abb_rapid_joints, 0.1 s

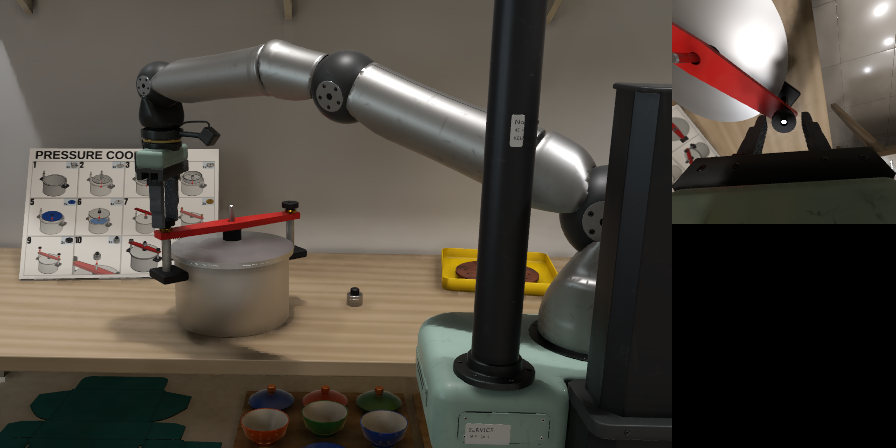R joints -65 64 -15 35 13 82 156, 395 625 211, 0 0 -100, -99 17 0, 46. Torso joints 580. Base. Camera -830 323 498, 97 1 -23, 1 -100 2
MoveAbsJ [-64.8,63.8,-14.8,35.0,13.3,82.1,156.0], vmax, fine, tool0;
g_MoveTo 45.8;
Set_torso [580.3];
Set_base [0.0,0.0,0.0];

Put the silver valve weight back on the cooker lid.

MoveAbsJ [-64.6,62.9,-14.5,34.7,12.9,83.1,153.6], vmax, fine, tool0;
Set_base [-0.1,0.0,0.0];
